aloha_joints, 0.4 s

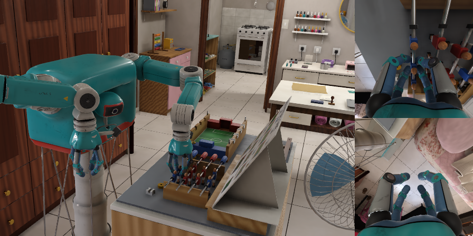R joints 115 107 -112 143 103 -78 142, 270 -367 182, 0 -1 -100, 1 -100 1, 27, tips 0 -20 123, 21 0 123, 0 20 123, -21 0 123. L joints 91 13 -84 76 -88 80 126, 429 -49 69, 0 1 -100, 69 72 0, 17, tips 0 14 125, 17 0 124, 0 -16 124, -14 0 124. Torso joints 489. Base. Camera 852 -1131 675, -36 87 -33, 92 39 4
[1.591, 0.225, -1.461, 1.325, -1.539, 1.389, 2.205, 0.14, 0.000, 0.014, 0.125, 0.017, 0.000, 0.124, 0.000, -0.016, 0.124, -0.014, 0.000, 0.124, 2.016, 1.867, -1.949, 2.489, 1.793, -1.368, 2.473, 0.21, 0.000, -0.020, 0.123, 0.021, 0.000, 0.123, 0.000, 0.020, 0.123, -0.021, 0.000, 0.123, 0.489, 0.000, 0.000, 0.000]

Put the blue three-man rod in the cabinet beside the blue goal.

[1.591, 0.224, -1.462, 1.326, -1.539, 1.388, 2.206, 0.00, 0.000, 0.004, 0.119, 0.003, 0.000, 0.117, 0.000, -0.004, 0.118, -0.002, 0.000, 0.117, 2.016, 1.868, -1.949, 2.490, 1.793, -1.369, 2.473, 0.22, 0.000, -0.020, 0.123, 0.020, 0.000, 0.123, 0.000, 0.021, 0.124, -0.021, 0.000, 0.123, 0.489, 0.000, 0.000, 0.000]
